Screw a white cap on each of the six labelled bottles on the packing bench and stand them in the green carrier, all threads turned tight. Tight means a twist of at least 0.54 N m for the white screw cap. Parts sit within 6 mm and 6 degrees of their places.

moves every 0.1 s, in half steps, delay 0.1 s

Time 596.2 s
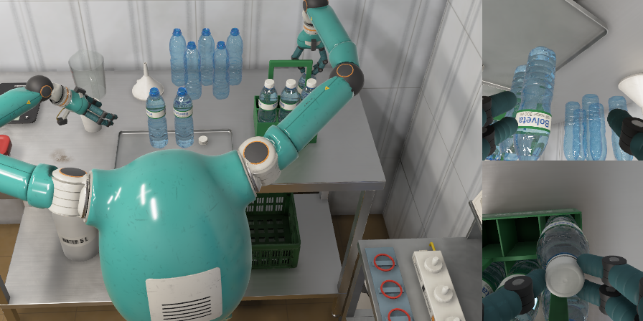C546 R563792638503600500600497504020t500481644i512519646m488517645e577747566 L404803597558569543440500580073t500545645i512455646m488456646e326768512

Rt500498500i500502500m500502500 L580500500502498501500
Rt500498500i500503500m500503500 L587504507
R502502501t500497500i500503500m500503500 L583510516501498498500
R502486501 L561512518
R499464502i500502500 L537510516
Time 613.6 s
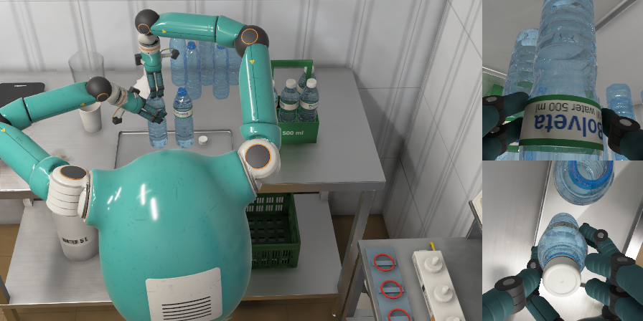C546 R442791608500600501543501410036t500473645i512526646m488526646e514732585 L440812610557569544439500579052t500535645i512466646m488466646e343777545

R500502500500392500500i500501500
R502502501500392500500e502516508
R500500500500394500500
R500500500502394501500
R500502500503392499500
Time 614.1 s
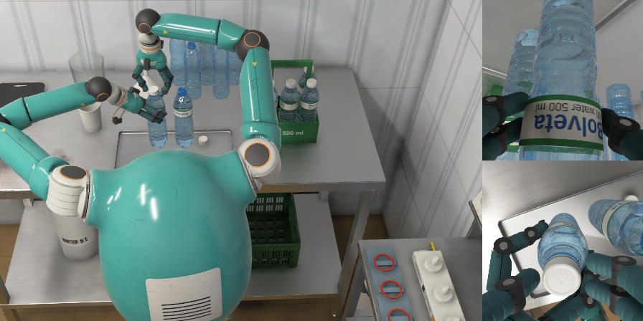C546 R442791608499600500599501488036t500473645i512526646m488526646e514738588 L440812610557569544439500579052t500535645i512466646m488466646e343777545

R500500500503392499500
R500500500500394500500
R502502501500394500500
R500502500500392500500 Li500513497
R500500500501400498500e497510505
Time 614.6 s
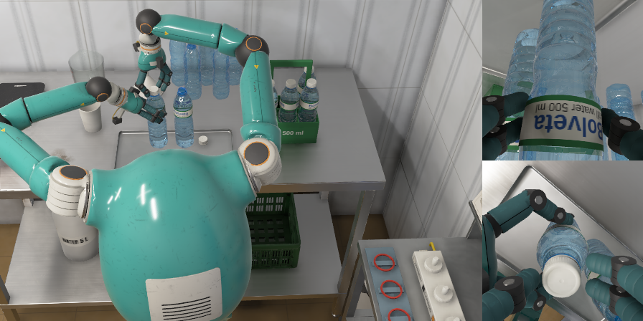C546 R442792608499600500563500578036t500473645i512527646m488526646e515744591 L440812610557569544439500579052t500535645i512466646m488466646e343777545

R500500500500438500500
R500500500500478500500
hold
R500500500
Rt500504500i500497500m500497500 Lt500482496i500516496m500514497
